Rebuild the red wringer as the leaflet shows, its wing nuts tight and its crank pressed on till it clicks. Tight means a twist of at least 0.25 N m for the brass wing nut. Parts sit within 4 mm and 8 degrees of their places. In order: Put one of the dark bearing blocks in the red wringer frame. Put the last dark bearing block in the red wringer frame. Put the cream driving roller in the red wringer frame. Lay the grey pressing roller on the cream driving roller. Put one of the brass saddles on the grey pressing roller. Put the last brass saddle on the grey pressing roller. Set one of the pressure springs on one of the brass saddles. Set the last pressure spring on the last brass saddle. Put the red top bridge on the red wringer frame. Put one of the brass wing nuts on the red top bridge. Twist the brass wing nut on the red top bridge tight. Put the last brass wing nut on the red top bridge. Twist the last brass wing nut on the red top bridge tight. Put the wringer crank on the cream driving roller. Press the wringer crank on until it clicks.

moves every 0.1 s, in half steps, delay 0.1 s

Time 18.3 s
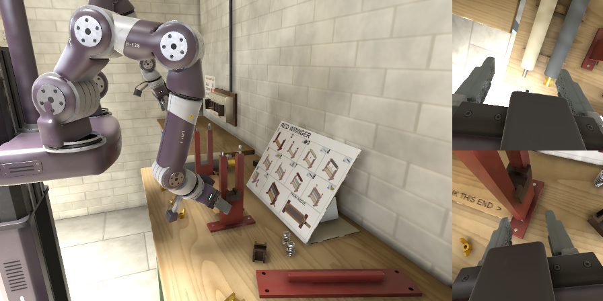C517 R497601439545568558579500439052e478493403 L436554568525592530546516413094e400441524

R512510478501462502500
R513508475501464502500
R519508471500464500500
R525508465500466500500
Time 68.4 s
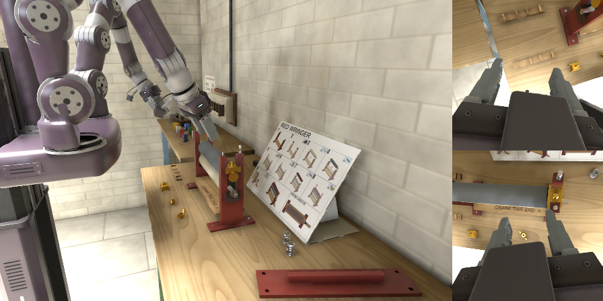C517 R487551462535586537561509421052e432444423 L430557574554584494489500401072e392449543

R462516562510462505500e525512522
R461522558510460505500
R462526553511460503500
R461532551511460501500
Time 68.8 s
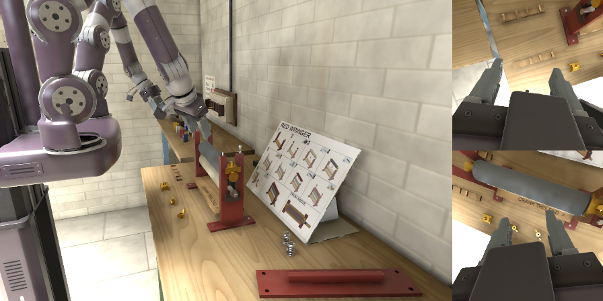C517 R480555475520584550580516442052e437447428 L430557574554584494489500401072e391449542

R461536549508460500500
R458540548506460498500
R458542546505462496500
R457546544505462496500
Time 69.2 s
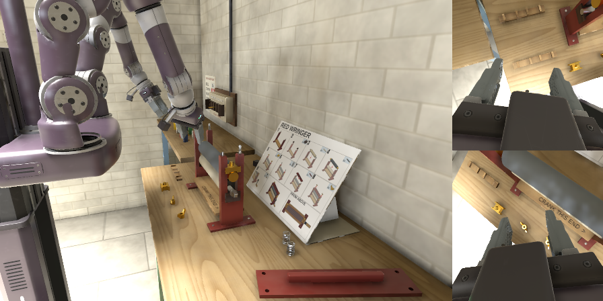C517 R472563486505582557593517467052e444454436 L430557574554584494489500401072e391449542

R454552543503460495500
R454554541502462491500
R452558542499462490500
R448564541499462490500
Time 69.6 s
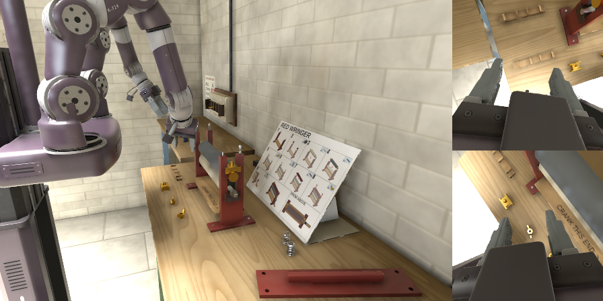C517 R463574496493582558599512494052e447464446 L430557574554584494489500401072e391449542

R446570541497464489500
R445576540494464487500
R444578538494468487500
R443578534495472489500
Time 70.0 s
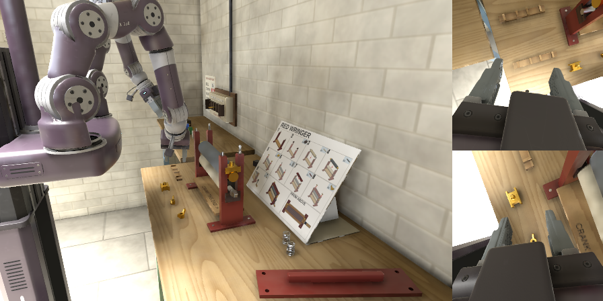C517 R452590505485585551598505521052e446477459 L430557574554584494489500401072e391449542

R452572527498480492500
R459564523498486494500
R471552515499492496500
R480542510499496498500
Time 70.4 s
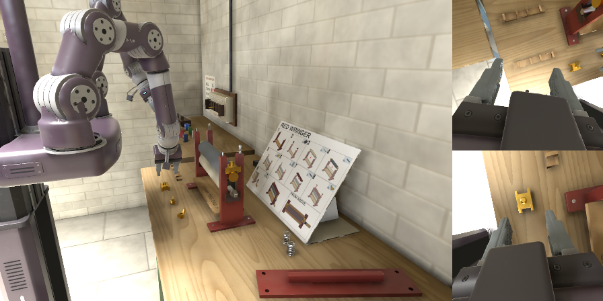C517 R443605512483587547594500534052e442489468 L430557574554584494489500401072e391449542

R489526505
hold
hold
R498500499
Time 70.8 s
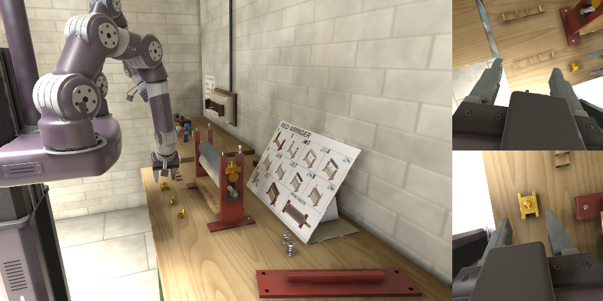C517 R441609513483587546594500534052e442492469 L430557574554584494489500401072e391449542

R499516502499498498500
R498530509
R497534511
R498530509
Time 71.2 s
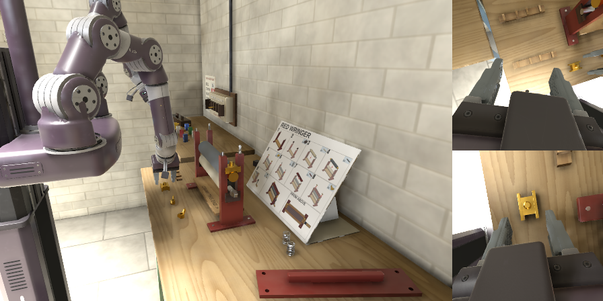C517 R441614515483587546594500535052e442497471 L430557574554584494489500401072e391449542

R497524505
R497520505
R497514503
R498510501
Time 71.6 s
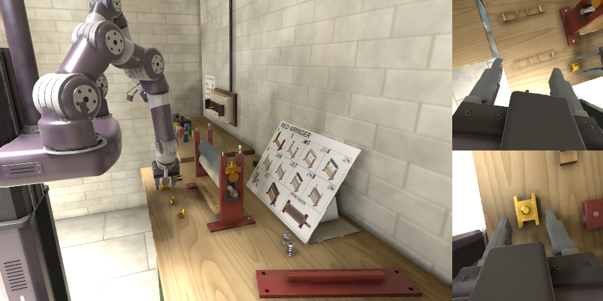C517 R440619516483587546594500535052e442502473 L430557574554584494489500401072e391449542

R500504500
hold
R499498498
hold
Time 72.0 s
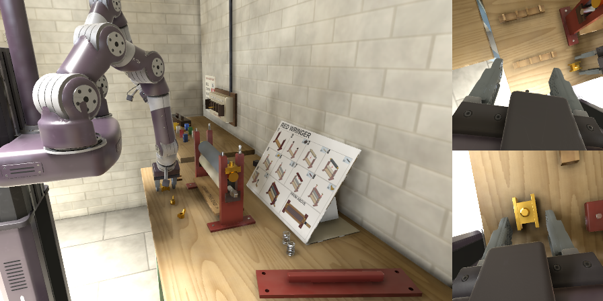C517 R440620517483587546594500535052e442503473 L430557574554584494489500401072e391449542

R499498498502500499468
hold
hold
hold
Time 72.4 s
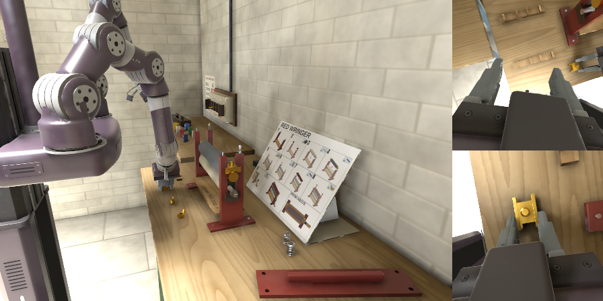C517 R440620517483587547594499535031e442503473 L430557574554584494489500401072e391449542

R498496499
R497476497500502500500
R497450497501506502500
R495428497502516508500
R491414498504524513500
